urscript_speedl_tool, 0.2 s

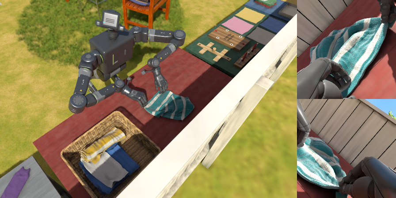R -3 1118 832, 50 84 -22, 77 -54 -34, 0, tips 15 44 125, 22 52 126, 1 50 126, -13 47 122, -28 49 109. L 100 1154 982, 0 100 0, -56 0 83, 29, tips 15 -25 124, 21 -69 125, 4 -69 125, -12 -69 122, -27 -71 109. Base. Camera 1951, 1 79 61, 100 -2 0

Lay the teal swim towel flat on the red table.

speedl(in_tool([0.000, 0.000, 0.000, 0.00, 0.00, 0.00]), a=5) # right
rq_move(255) # right
set_thumb([0.000, 0.000, 0.000]) # right
set_index([0.000, 0.000, 0.000]) # right
set_middle([0.000, 0.000, 0.000]) # right
set_ring([0.000, 0.000, 0.000]) # right
set_little([0.000, 0.000, 0.000]) # right
speedl(in_tool([0.001, 0.001, 0.004, 0.00, 0.00, 0.00]), a=5) # left
rq_move(177) # left
set_thumb([0.000, 0.000, 0.000]) # left
set_index([0.000, 0.005, 0.002]) # left
set_middle([0.000, -0.002, 0.005]) # left
set_ring([0.000, 0.000, 0.000]) # left
set_little([0.000, 0.000, 0.000]) # left
set_base([0.000, 0.000, 0.00])
